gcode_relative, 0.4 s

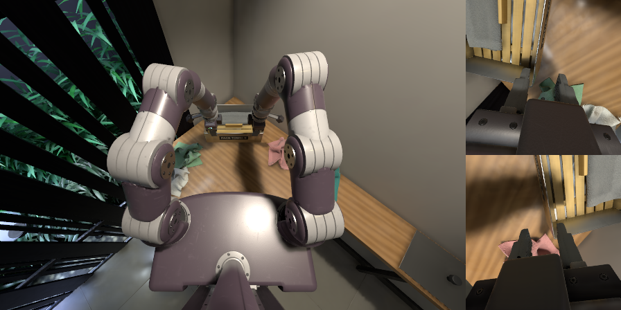R 505 -108 963, 14 3 -99, 99 0 14, 40. L 503 93 963, 14 -3 -99, -99 0 -14, 40. Base. Head 0 63. Camera 8 0 1664, 45 0 -89, 0 -100 0

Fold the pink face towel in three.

T1 G91 G1 X-21.3 Y-37.9 Z-4.1 A-0.5 B2.1 C0.0 S41.7
T2 G91 G1 X-19.6 Y-42.3 Z-3.8 A0.4 B2.0 C-0.6 S43.0
